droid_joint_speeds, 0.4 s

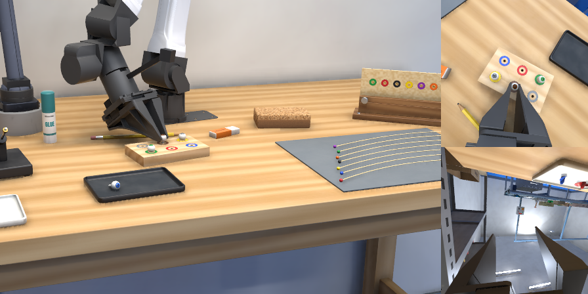R joints 0 -49 169 -20 86 -19, 356 -301 122, 98 8 -18, -13 94 -31, 75. L joints 68 -14 153 40 127 -93, 250 195 33, 56 21 -80, 34 -94 0, 13. Camera 1416 -319 421, -84 46 -31, 47 88 2

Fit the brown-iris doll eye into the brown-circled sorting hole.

[0.00, 0.00, 0.00, 0.00, 0.00, 0.00, 0.00, 0.00, 0.03, 0.01, -0.05, 0.02, 0.00, 0.87]
